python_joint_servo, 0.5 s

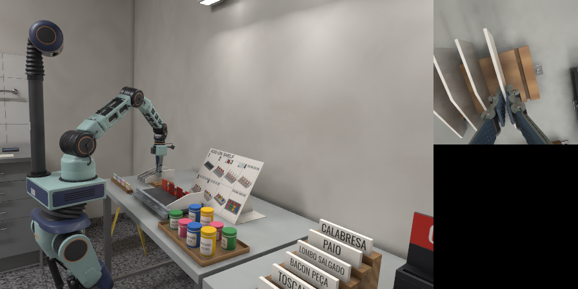R joints -12 50 12 76 -11 54 39, 595 200 928, 0 1 -100, -21 -98 -1, 4. Torso joints 407. Base. Camera -477 -1231 1382, 74 66 -14, 67 -74 5
arm.servo_j([-0.207, 0.880, 0.215, 1.335, -0.194, 0.950, 0.675])
arm.gripper.move(0.004)
torso.move(0.407)
base.move(0.000, 0.000, 0.000)

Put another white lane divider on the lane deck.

arm.servo_j([-0.127, 0.679, 0.230, 1.443, -0.158, 1.040, 0.604])
arm.gripper.move(0.000)
